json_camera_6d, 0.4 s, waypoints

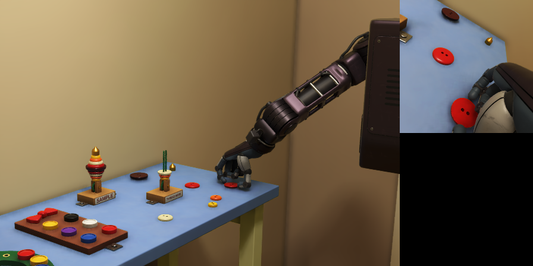R 72 123 1398, -15 98 9, -70 -17 69, 23, tips 14 15 90, 14 64 91, 5 36 63, -8 34 55, -18 33 50. Camera 424, 2 -98 -22
{"arm": {"position": [0.072, 0.123, 1.398], "rotation": [-0.696, -0.043, -0.717, -0.702, -0.169, 0.691], "gripper": 0.023, "thumb": [0.014, 0.015, 0.090], "index": [0.014, 0.064, 0.091], "middle": [0.005, 0.036, 0.063], "ring": [-0.008, 0.034, 0.055], "little": [-0.018, 0.033, 0.050]}}

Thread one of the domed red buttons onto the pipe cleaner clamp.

{"arm": {"position": [0.073, 0.124, 1.398], "rotation": [-0.695, -0.043, -0.717, -0.702, -0.170, 0.691], "gripper": 0.019, "thumb": [0.013, 0.018, 0.090], "index": [0.014, 0.059, 0.092], "middle": [0.005, 0.036, 0.063], "ring": [-0.008, 0.034, 0.055], "little": [-0.017, 0.033, 0.049]}}
